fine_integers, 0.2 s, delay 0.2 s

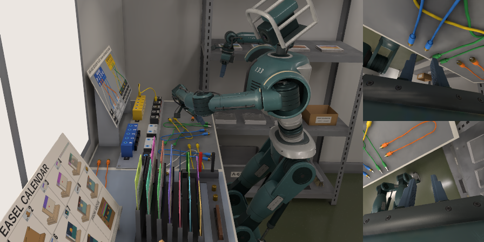R 209 -475 223, 16 3 -99, -23 -97 -7, 32. L 335 -178 67, -52 -25 -82, 46 -89 -2, 32. Base. Camera 427 1469 807, 0 -91 -41, -100 -1 2
20879,-47533,22328,-30583,3621,-2396,3170,33542,-17839,6656,28016,6908,-8910,3161,0,0,0

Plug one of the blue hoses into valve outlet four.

19798,-47472,22541,-31037,5366,-27,3170,33552,-17851,6052,27984,6572,-8940,3161,-11,0,-1
